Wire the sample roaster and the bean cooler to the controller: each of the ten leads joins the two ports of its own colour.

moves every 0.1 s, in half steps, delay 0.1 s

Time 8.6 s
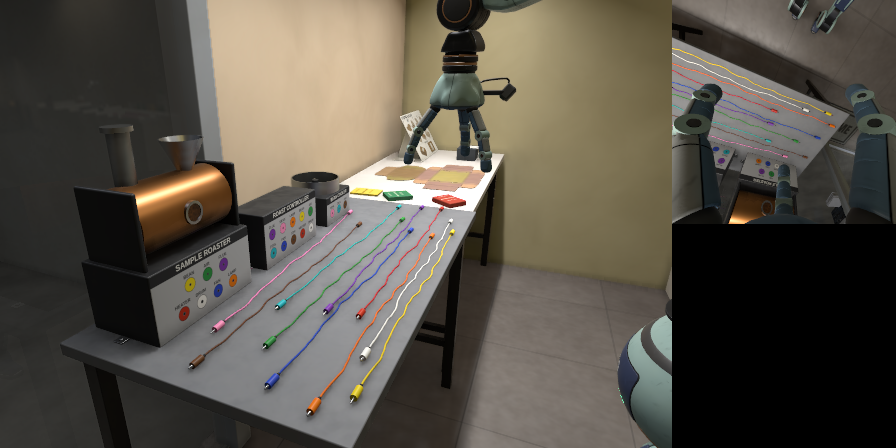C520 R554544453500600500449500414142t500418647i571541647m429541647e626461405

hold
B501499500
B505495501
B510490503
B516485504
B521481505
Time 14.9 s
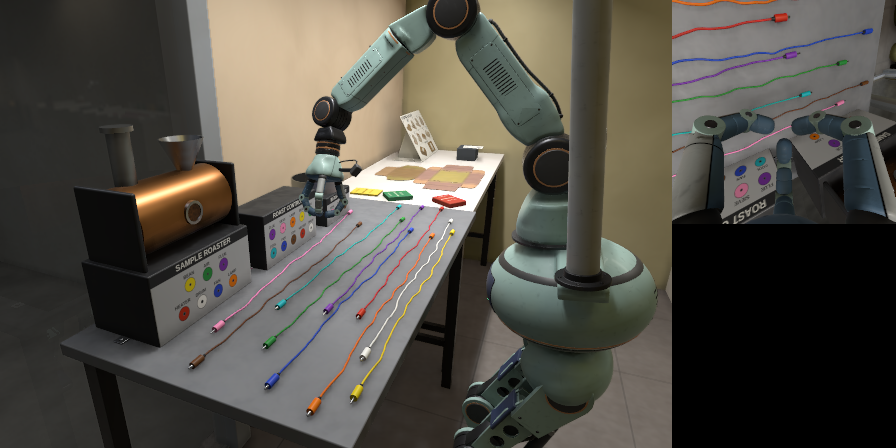C520 R488592501486592463409473467020t500480632i515509632m485509632e561479501

R474542478490520501500t500502501i501500501m499500501
R475542479488518500500t500501500
R475542479487518501500
R474542478489518502500
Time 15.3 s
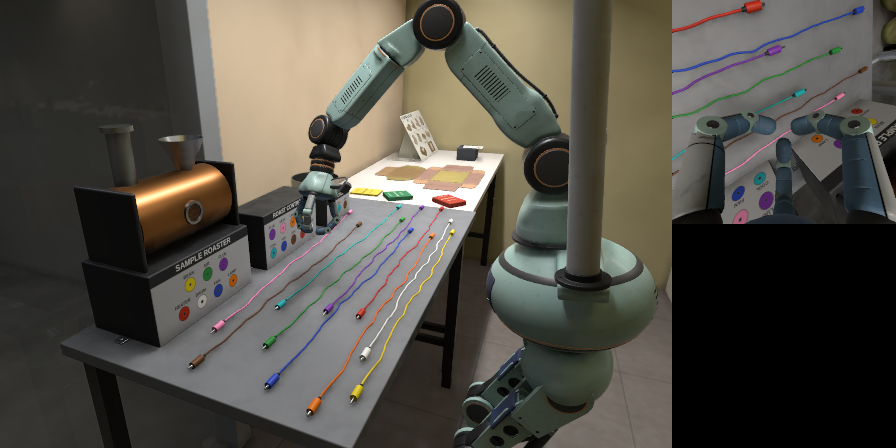C520 R483601496481589458406471483020t500482633i516509633m484509633e555485502

R475542477490520501500
R476542478490518501500
R478542479490518501500
R477542480490518501500
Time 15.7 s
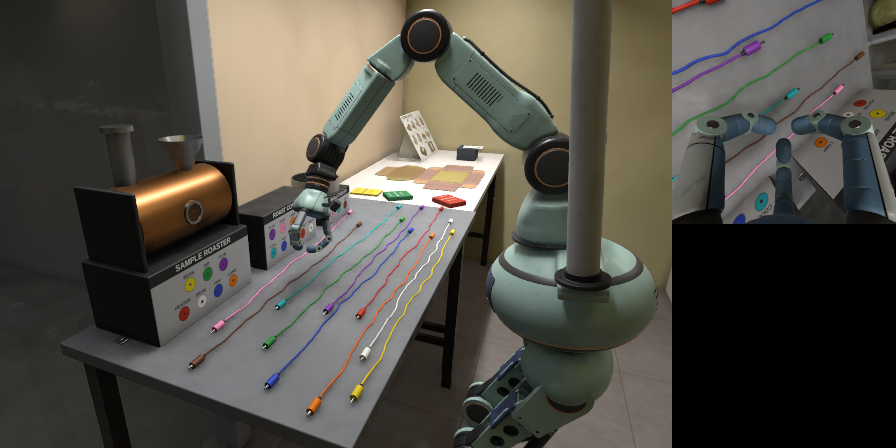C520 R477610491474585455405470498020t500482632i516509633m484509633e549491503

R477540480490518501500
R480536483492516502500
R486530484492512502500
R490524489494510501500
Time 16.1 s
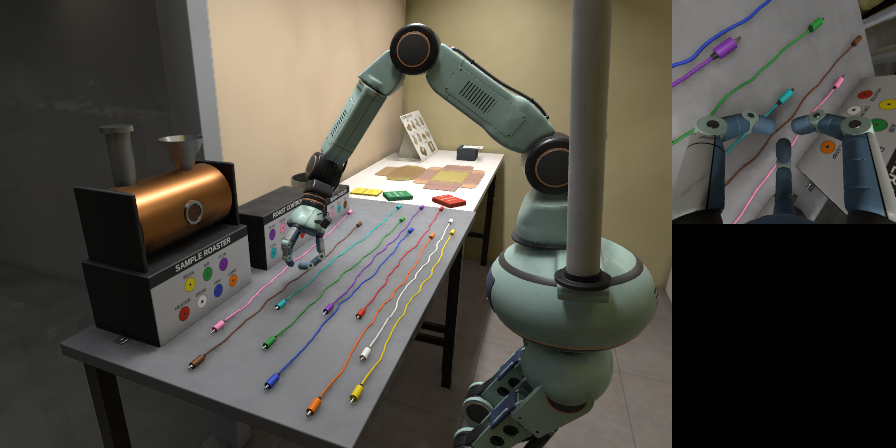C520 R473618487469582452405470511020t500482632i516509633m484509633e544497503

R494522491496510500500
R496514495
R498506496497502501500
R498502499
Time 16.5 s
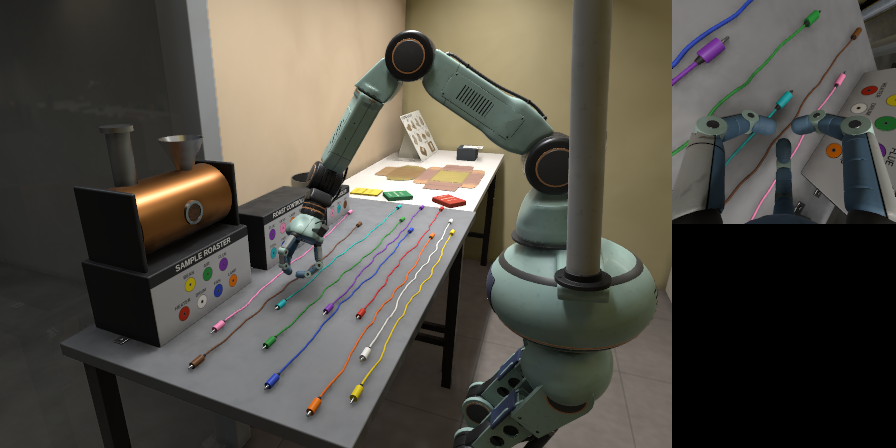C520 R472621486467581452406471516020t500482632i516509633m484509633e542499503

hold
hold
hold
R490526482
R481552466500502500500
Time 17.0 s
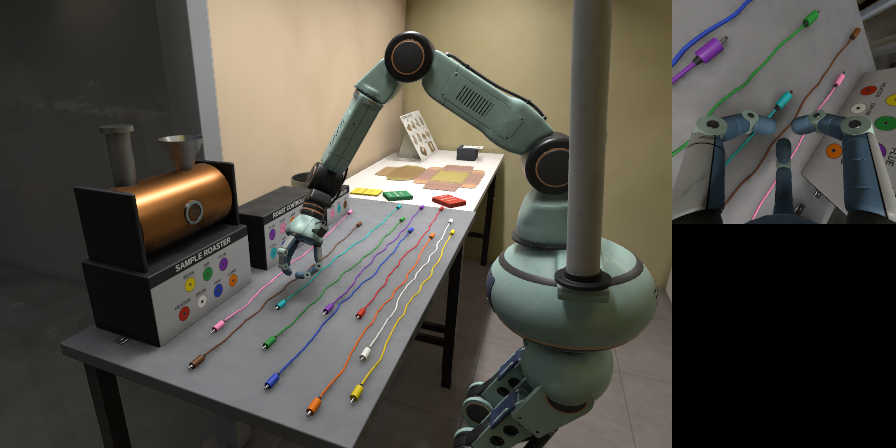C520 R472622486466581451406470516020t500482632i516509633m484509633e541501502

R480558468
R485548479
R492534490
R498524496t500505500i495498500m505498500
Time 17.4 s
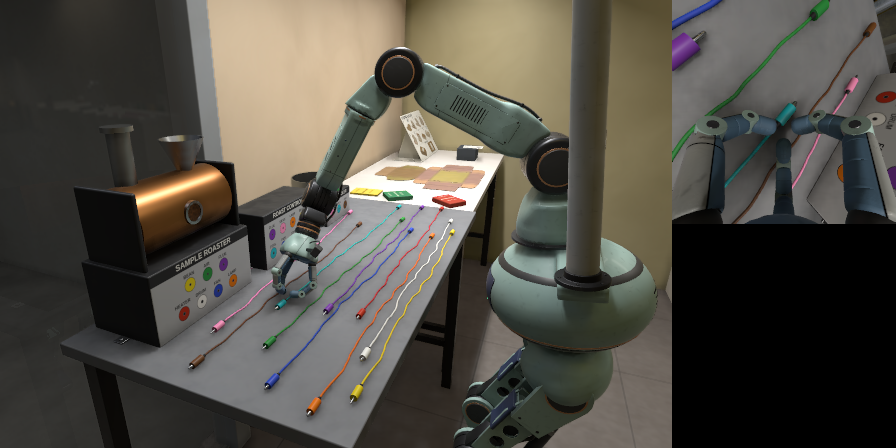C520 R468633479467581452406471517020t500482632i516509633m484509633e535509501

R501512498
R500506500t500504500i495498500m504497500
R498508499t500504501i499500500m504497500
R500508500m504497500
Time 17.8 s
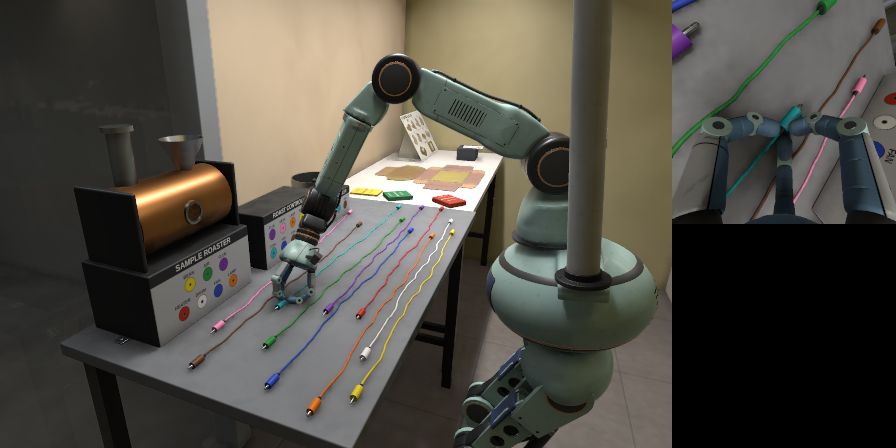C520 R468635479466581452406471517011t500487632i513507633m489507633e534510501

Rt500499500m504497500
Ri500499500m504497500
Rt500502499i496497498m503498498
Rt500504498i494497497m504498496
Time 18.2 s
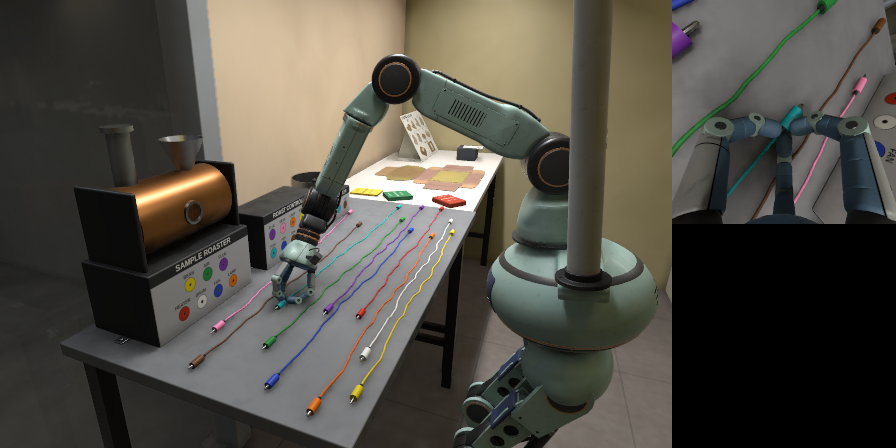C520 R468636479466581452406471517008t500488632i514508633m493505633e534510501

R500502500
R500486500502500501500
R502466501503502502500
R504450505508510495500t500504498m504496496
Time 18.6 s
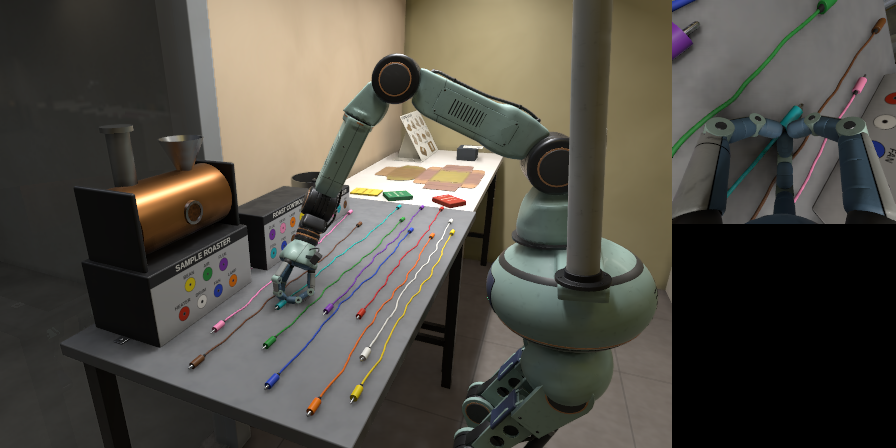C520 R468634479466581452406470517004t500489632i509505630m493506632e536507500

R508444510511520486500t500505498i498499499m505495496
R509448515512526484500i498499499
R510452521514530485500t500505497i497498499m506494495
R514460526515532488500t500504498i498499500
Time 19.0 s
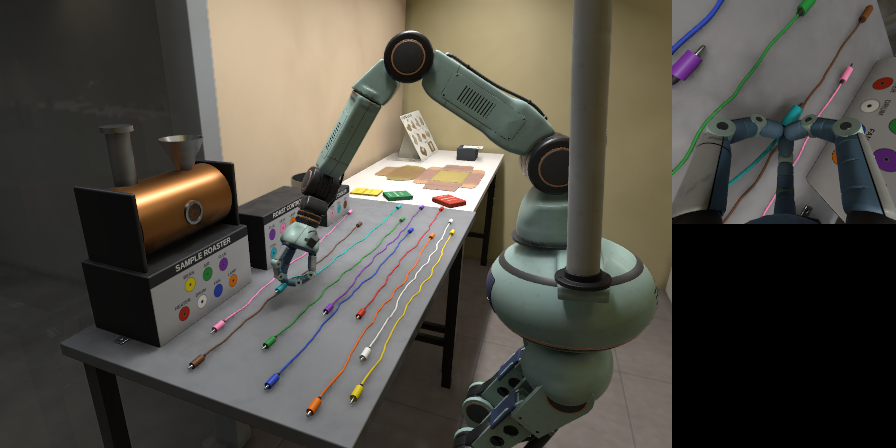C520 R470622482466587464407476529002t500490632i508504629m494506633e543495496

R517466532514534493500t500505497i497499499
R518472535510534495500i498499499
R518478538508536498500
R518486542507536500500
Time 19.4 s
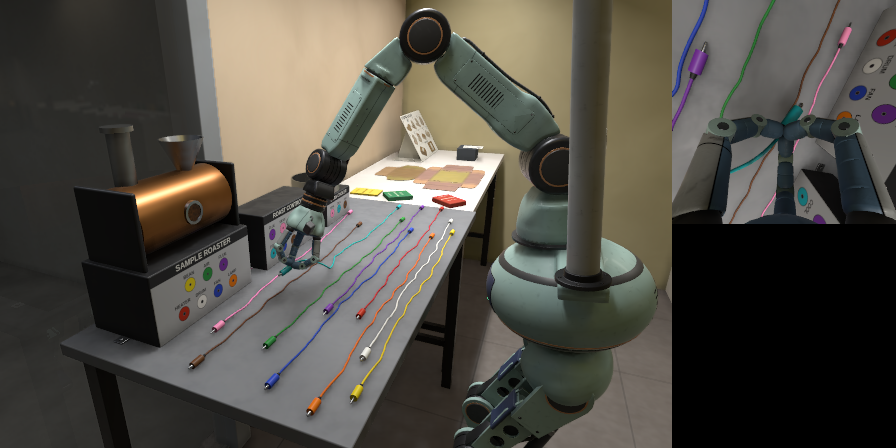C520 R473616489464591480415477547002t500490632i507504630m494506633e548489494

R518490545506536499500
R517494547504538500500
R516500546503538502500
R513506546502536504500
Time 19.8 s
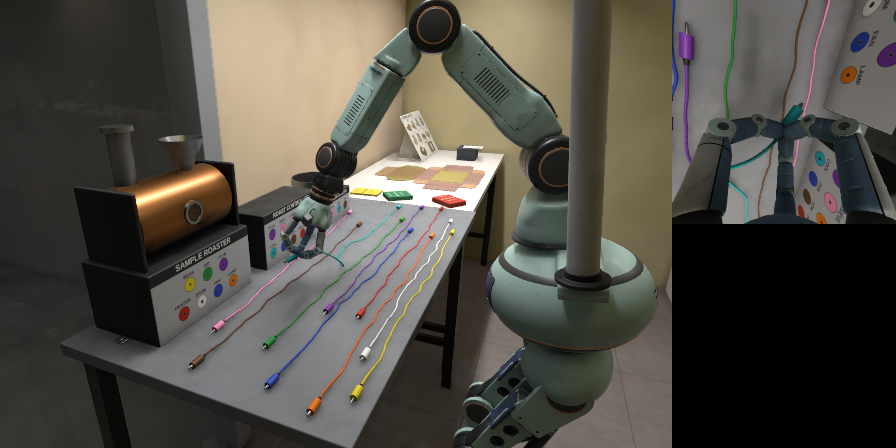C520 R476613499460591494431474567002t500490632i507504630m494506633e552485495

R510508547503536507500
R507514548503536507500
R505518548503536507500
R499524547502536508500
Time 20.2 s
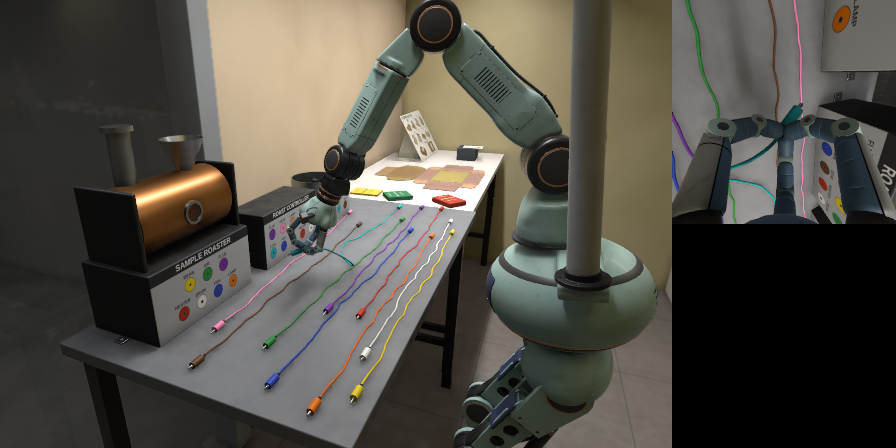C520 R478615511456590508455471585002t500490632i507504630m494506633e552486497

R492528545501536510500
R485530542501534513500
R480532539500534514500
R473532535499532516500
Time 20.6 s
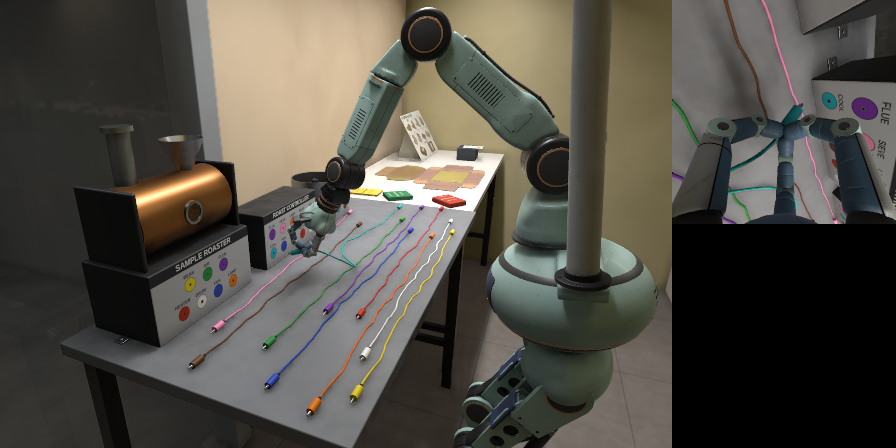C520 R476621521453586520481468593002t500490632i507504630m494506633e547492499

R467530529498530518500t500506497i496498498m508493494
R471524519498524518500i497499499m507494495
R481514511497516515500t500506496i496498498m508493493
R490506505499508509500t500506496i497499498m507493494
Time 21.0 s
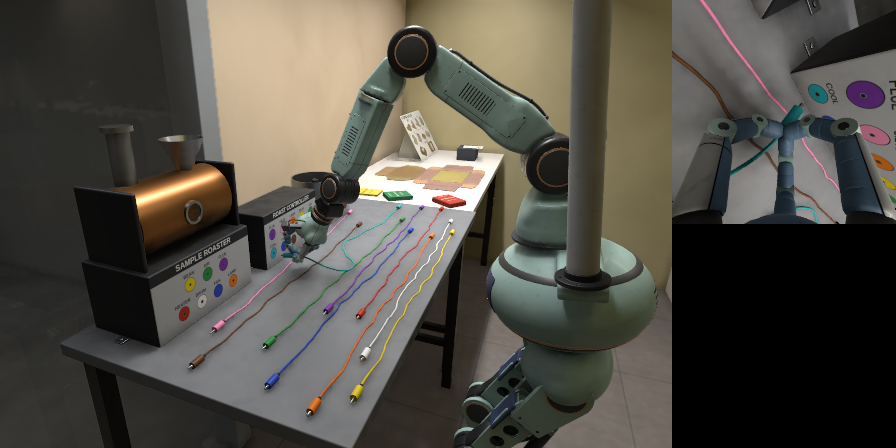C520 R469627526448580528504469595001t500491633i507503630m494506633e542499500

R493502503
hold
R497500501
hold
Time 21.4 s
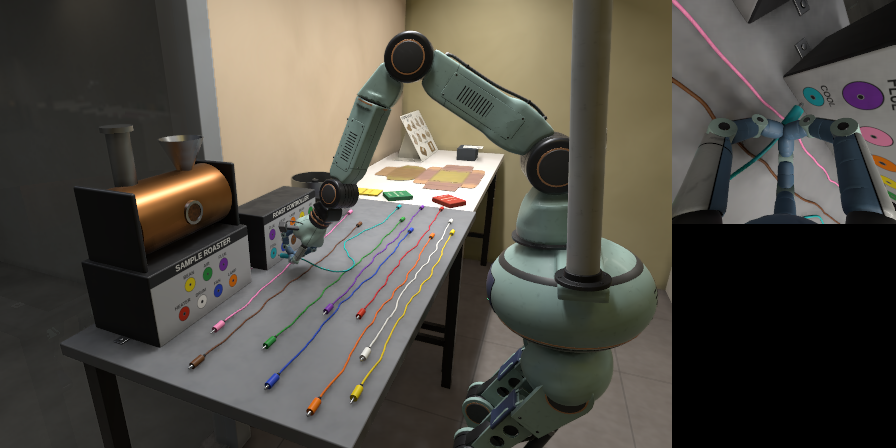C520 R468627527446579529507469595001t500491633i507503630m494506633e541499500

hold
hold
hold
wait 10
R487498506501510503500
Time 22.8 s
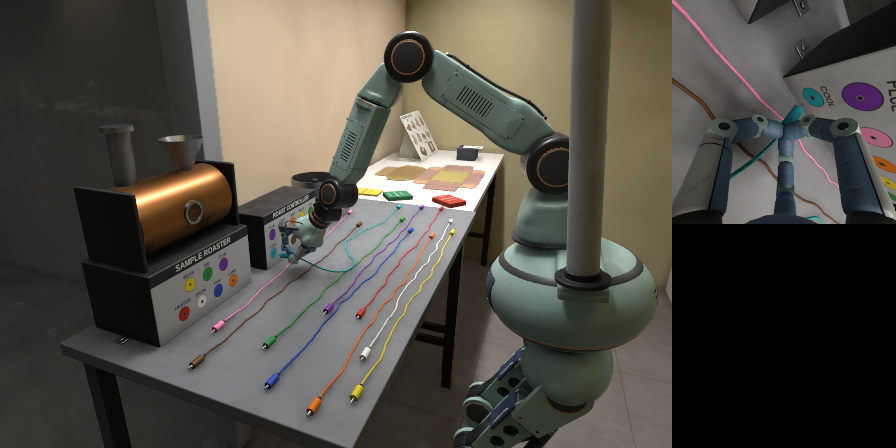C520 R468627527446579529507469595001t500491633i507503630m494506633e541499500

R476496511501518503500
R477498509
R484500506500504500500
R485500509
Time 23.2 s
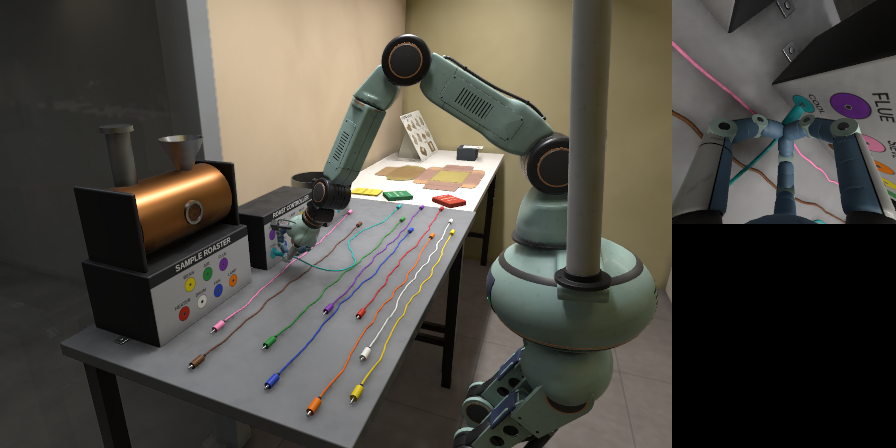C520 R464627529448578534515469594001t500491633i507503630m494506633e539501499

R479498510501500503500
R478500512t500507496i496498498m509492493
R477500514t500508495i495498497m510492491
R476500515m510493492
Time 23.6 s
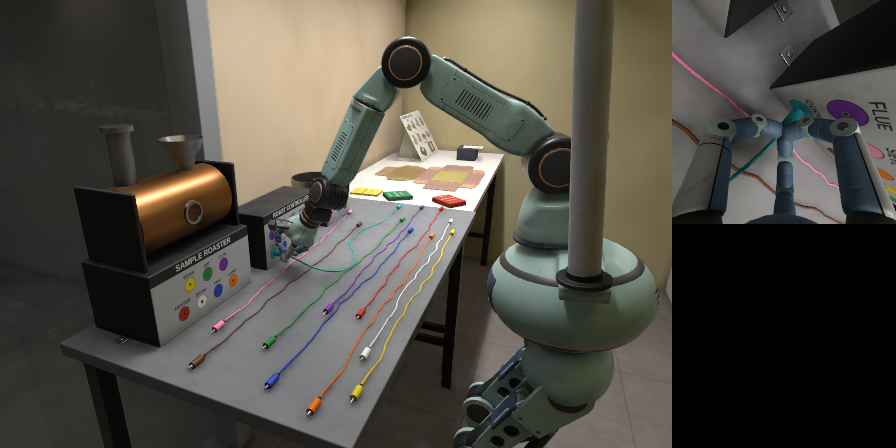C520 R462626529448578534515469594001t500490632i506503629m493506633e539502500

hold
R490498508
R499500502
R503500499
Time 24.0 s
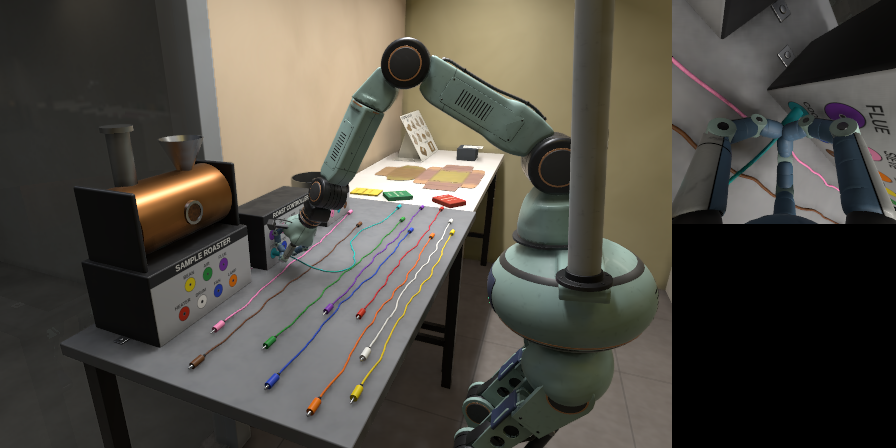C520 R462627530447578534515469594001t500491632i506503629m493506633e539502500

R504500500
R504500500
Rt500505497i498499499m507493494
hold
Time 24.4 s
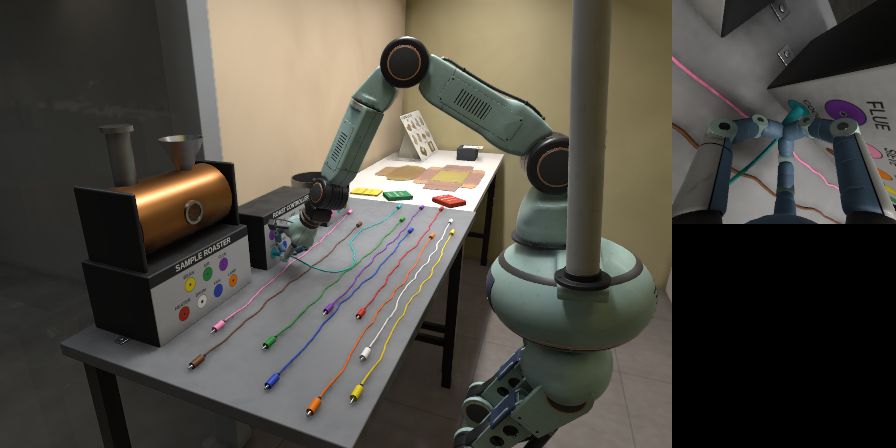C520 R462627530447578534515469594001t500491633i507503630m494507633e539502500

hold
Rt500504497i498500499m506494495
Rt500499499i502502501m500497497
Rt500493500i507505502m493501499
Rt500491500i508506502m491503499
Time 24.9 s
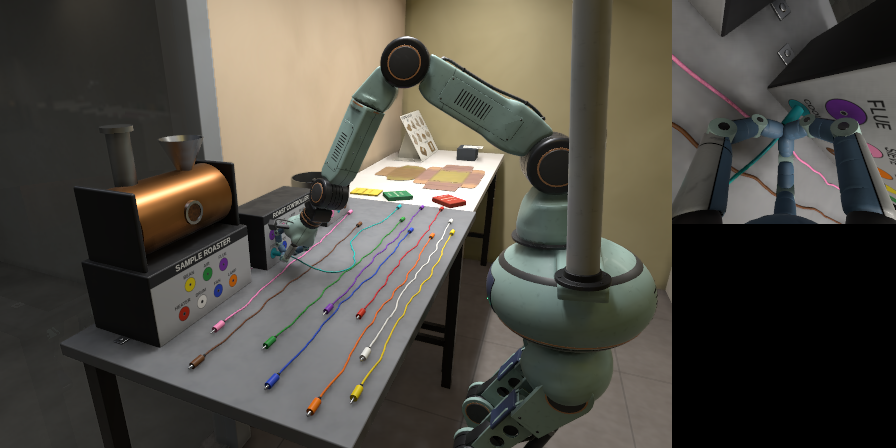C520 R463627530447578534515469594002t500490632i508504630m493506633e539502500

Rt500492500i507504502m490504500
Rt500497500i505503501m495502500
Ri502501500
hold
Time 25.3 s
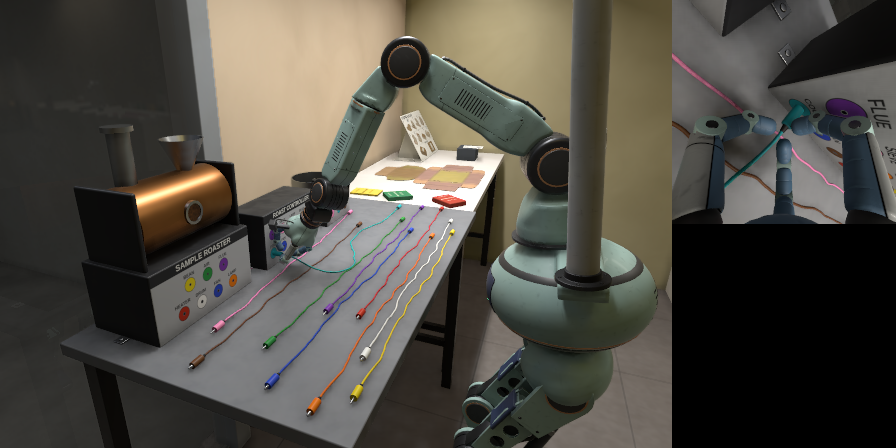C520 R463627530447578534515469594020t500482633i516509632m484509632e539502500

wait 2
R508490495
R516474489
R523464486496506502500
R526462488491518506500
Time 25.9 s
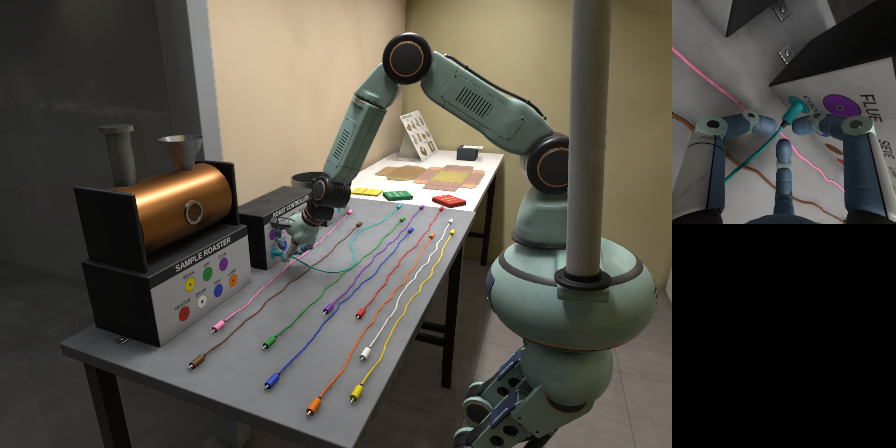C520 R464624528447578534515469594020t500482633i516509632m484509632e541499499

R527462491486528510500
R528464497485532512500
R531466503485532512500
R531470511486532510500
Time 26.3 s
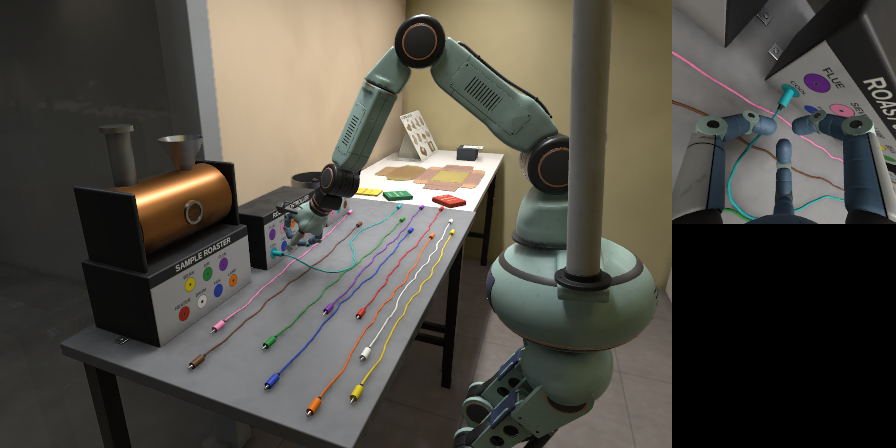C520 R470616527448577537534479592020t500482633i516509632m484509632e546491497

R530474519488534511500
R527480525488536511500
R528486527489534510500
R525488531489534510500
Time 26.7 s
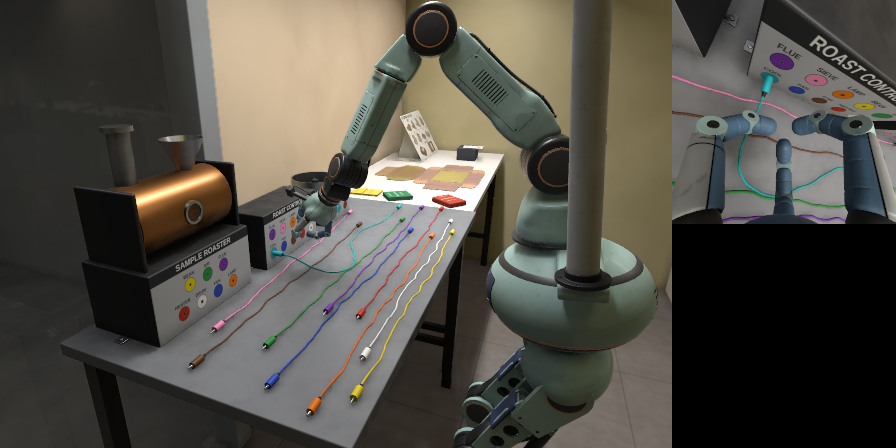C520 R477610531452577542559493580020t500482633i516509632m484509632e552486497

R526492533489536510500
R524494532491536511500
R522496533491534511500
R522498536491534511500
